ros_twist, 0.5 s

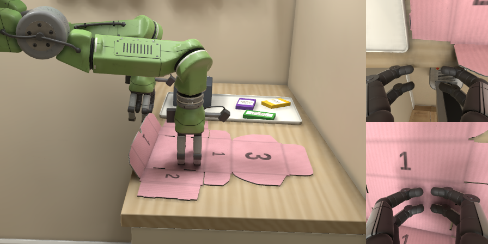R 592 -55 3, 1 16 -99, 5 -99 -16, 13, tips 18 -14 130, 18 15 131, -18 14 130, -18 -14 131. L 438 202 12, -6 10 -99, -3 -99 -10, 48, tips 18 32 131, 18 -32 131, -18 -32 131, -18 32 130. Base. Camera 643 -1129 481, -6 94 -34, 100 7 3

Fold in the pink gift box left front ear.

right_twist: {linear: {x: 0.000, y: 0.001, z: 0.000}, angular: {x: 0.00, y: 0.00, z: 0.00}}
right_gripper: {position: 0.018}
right_thumb: {thumb_x: 0.000, thumb_y: 0.000, thumb_z: 0.000}
right_index: {index_x: 0.000, index_y: -0.002, index_z: 0.000}
right_middle: {middle_x: 0.000, middle_y: 0.000, middle_z: 0.000}
right_ring: {ring_x: 0.000, ring_y: 0.000, ring_z: 0.000}
left_twist: {linear: {x: 0.118, y: -0.008, z: 0.046}, angular: {x: 0.01, y: 0.00, z: -0.01}}
left_gripper: {position: 0.048}
left_thumb: {thumb_x: 0.000, thumb_y: 0.000, thumb_z: 0.000}
left_index: {index_x: 0.000, index_y: 0.000, index_z: 0.000}
left_middle: {middle_x: 0.000, middle_y: 0.000, middle_z: 0.000}
left_ring: {ring_x: 0.000, ring_y: 0.000, ring_z: 0.000}
cmd_vel: {linear: {x: 0.000, y: 0.000}, angular: {z: 0.000}}
